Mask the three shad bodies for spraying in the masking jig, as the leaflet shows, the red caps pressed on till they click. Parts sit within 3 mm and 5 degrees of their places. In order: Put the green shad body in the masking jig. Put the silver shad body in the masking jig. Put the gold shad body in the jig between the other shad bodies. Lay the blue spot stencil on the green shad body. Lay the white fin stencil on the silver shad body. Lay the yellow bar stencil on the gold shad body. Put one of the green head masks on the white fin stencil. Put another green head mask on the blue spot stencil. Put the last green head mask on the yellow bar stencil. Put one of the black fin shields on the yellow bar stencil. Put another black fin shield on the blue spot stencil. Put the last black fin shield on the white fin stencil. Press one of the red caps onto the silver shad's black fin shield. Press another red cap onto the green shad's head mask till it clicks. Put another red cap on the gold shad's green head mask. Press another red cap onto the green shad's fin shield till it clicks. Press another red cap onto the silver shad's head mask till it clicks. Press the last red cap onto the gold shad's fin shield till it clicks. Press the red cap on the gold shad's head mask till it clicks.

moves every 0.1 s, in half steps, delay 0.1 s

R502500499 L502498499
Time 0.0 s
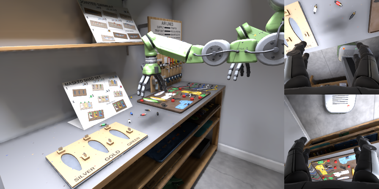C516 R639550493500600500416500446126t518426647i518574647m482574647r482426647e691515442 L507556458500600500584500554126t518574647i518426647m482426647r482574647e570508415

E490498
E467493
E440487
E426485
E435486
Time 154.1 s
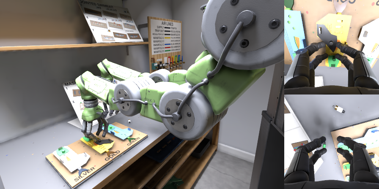C516 R449585467500600500563500423028t518478647i518522647m482522647r482478647e517536432 L439592415500600500440500420026t518518647i518477647m482482646r482518646e493529359

R575498554499410498500 L527474498500430500500
R575498552501410497500e520494511 L529488499500418500500e516494497
R573498553502410499500e518502509 L527494500500422500500e514498498
R573500553500412500500 L519498500500450500500
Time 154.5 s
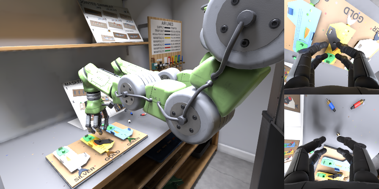C516 R465585478500600500597500476028t518478647i518522647m482522647r482478647e527536434 L443585415500600500480500402020t518518647i518482647m482482646r482518646e496526358

R575500552500412500500 L508498500500480500500
R569500548502420499500
R556496539502432499500
R534496521500460500500
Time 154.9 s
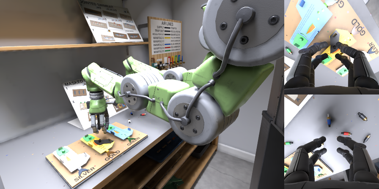C516 R479585489499600500593501536028t518478647i518522647m482522647r482478647e535535437 L446585416500600500502500400020t518518647i518482647m482482646r482518646e497526358

hold
hold
R499498496501500497500
R501498497
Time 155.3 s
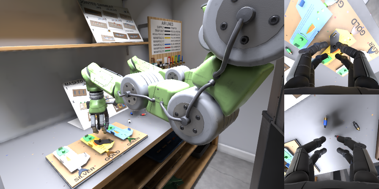C516 R483585492499600500586501552028t518478647i518522647m482522647r482478647e537534438 L445585416500600500502500400020t518518647i518482647m482482646r482518646e497526358

hold
hold
R501498497
B500498498
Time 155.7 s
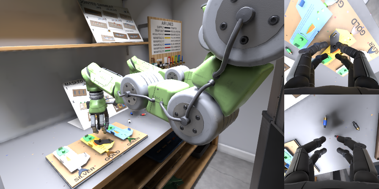C516 R483585492500600500585500552028t518478647i518522647m482522647r482478647e537534438 L445585416500600500502500400020t518518647i518482647m482482646r482518646e497526358

B500492492
B501482483
B501472473
B501463464
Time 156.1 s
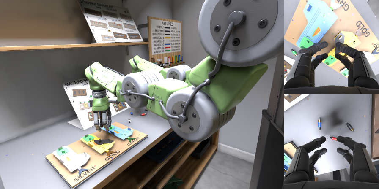C516 R489584498501600501587499549028t518478647i518522647m482522647r482478647e540534441 L448585423500600501499501400020t518518647i518482647m482482646r482518646e498526363

B500455456
B500449450
B500445446
B500442443
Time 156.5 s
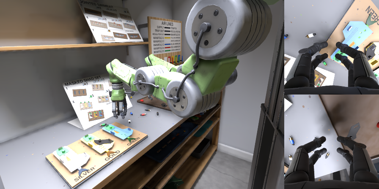C516 R515585527500600500593500537028t518478647i518522647m482522647r482478647e556534461 L465585458500600500486500401020t518518647i518482647m482482646r482518646e505526388

B500440441
L502498496 B500440441
B500442443
B500445447
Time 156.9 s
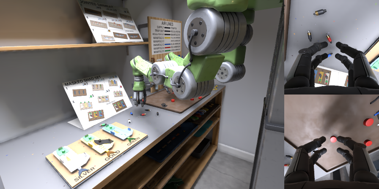C516 R553585558500600500598500521028t518478647i518522647m482522647r482478647e582534486 L492585498500600500469500405020t518518647i518482647m482482646r482518646e520526422

B500451452
B500457458
B500465465
B501474474
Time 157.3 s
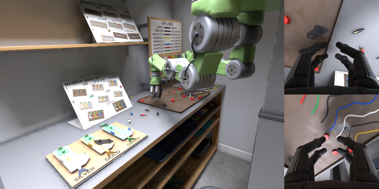C516 R587585577500600500600500508028t518478647i518522647m482522647r482478647e607534502 L519585526500600500457500410020t518518647i518482647m482482646r482518646e537526448

B501484484
B500493493
hold
hold
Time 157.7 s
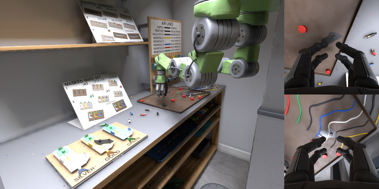C516 R597585582500600500600500504028t518478647i518522647m482522647r482478647e617534508 L527585534500600500453500412020t518518647i518482647m482482646r482518646e544526457

hold
hold
hold
hold
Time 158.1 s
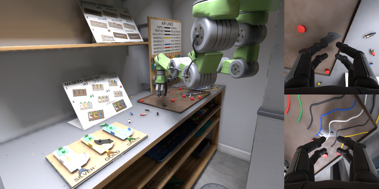C516 R597585582500600500600500504028t518478647i518522647m482522647r482478647e617534508 L527585533500600500453500412020t518518647i518482647m482482646r482518646e544526457

hold
hold
R500520489 L497520492t500502499i500497500m500497500r500502500
R501544484 L495544487500502500500t500504499i500495500m500495500r500504500
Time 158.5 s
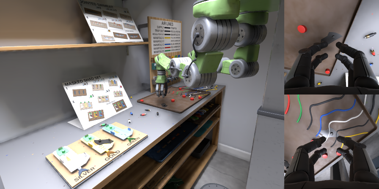C516 R597585582500600500600500504028t518478647i518522647m482522647r482478647e617534508 L527585533500600500453500412020t518518647i518482647m482482646r482518646e544526458

R500556486 L495558487t500504500
R498548493 L498552493
R500530494 L499532496i500499500
L500510497
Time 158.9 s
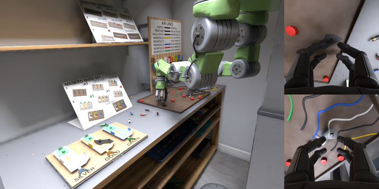C516 R597596580500600500600500504028t518478647i518522647m482522647r482478647e618539506 L526596532500600499452499412029t518522647i518477647m482478646r482522646e544531456

hold
R500498497
hold
Rt500503500i500496500m500497500r500503500 L500502497t500497500i500503500m500502500r500498500
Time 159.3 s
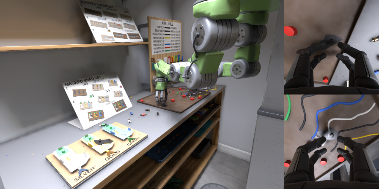C516 R597597580500600500600500504028t518478647i518522647m482522647r482478647e618540505 L526597532500600500452500412029t518523647i518477647m482477646r482522646e544532456

R500512500500502500500t500506500i500494500m500495500r500505500 L500512500t500495500i500505500m500505500r500495500
R503524500m500495500r500505500 L500524500t500494500i500505500
R501528499t500506500i500494500m500495500r500505500 L501526499t500495500i500505500m500505500r500495500
R501520499t500506500i500494500m500495500r500505500 L501522499t500495500i500505500m500505500r500495500
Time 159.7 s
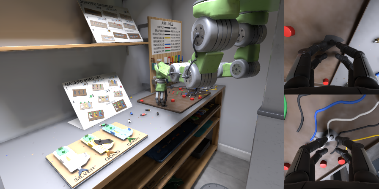C516 R597600580500600500600500503017t518483647i518517647m482518647r482482647e618541506 L526600532500600500452500412020t518517647i518482647m482481646r482518646e544532457

R500510497t500506500i500494500m500495500r500505500 L500512497t500495500i500505500m500505500r500495500
R500502497t500506500i500494500m500495500r500505500 Lt500495500i500505500m500505500r500495500
Rt500501500i500499500m500495500r500505500 Lt500499500i500505500m500505500r500495500
Rt500500499i500499499m500495500r500505500 Lt500501500i500505500m500505500r500495500
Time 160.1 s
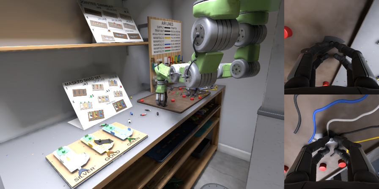C516 R597602580500600500600500503008t518488648i518513648m482513647r482487647e618542506 L526602532500600500452500412010t518512647i518487647m482487647r482513646e544533457

Rm500495500r500505500 Li500500499m500505500r500495500
Rm500494500r500505500 Li500499500m500505500r500495500
Rt500502499i500498499m500499499r500501499 Lm500505500r500495500
Rt500506498i500492497m500494497r500506497 Lt500497499i500504499m500502499r500498499
